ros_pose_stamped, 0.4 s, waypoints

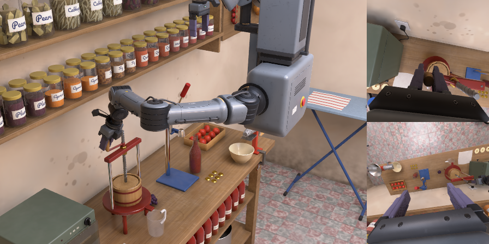R 390 -41 1765, 0 0 -100, 0 100 0, 94. L 606 378 1334, 42 -1 -91, -1 -100 0, 24. Base. Camera -548 1627 2267, 47 -77 -44, -85 -52 0
right_pose: {position: {x: 0.3898, y: -0.0406, z: 1.7653}, orientation: {x: 0.000, y: -1.000, z: 0.000, w: 0.000}}
right_gripper: {position: 0.0940}
left_pose: {position: {x: 0.6057, y: 0.3776, z: 1.3339}, orientation: {x: 0.976, y: -0.004, z: 0.215, w: 0.003}}
left_gripper: {position: 0.0237}
base: {forward: 0.0000, left: 0.0000, turn_left: 0.000}

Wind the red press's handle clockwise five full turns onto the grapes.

right_pose: {position: {x: 0.3900, y: -0.0408, z: 1.7654}, orientation: {x: 0.000, y: -1.000, z: 0.000, w: 0.000}}
left_pose: {position: {x: 0.6726, y: 0.3259, z: 1.3347}, orientation: {x: 0.975, y: -0.002, z: 0.223, w: -0.002}}
left_gripper: {position: 0.0212}
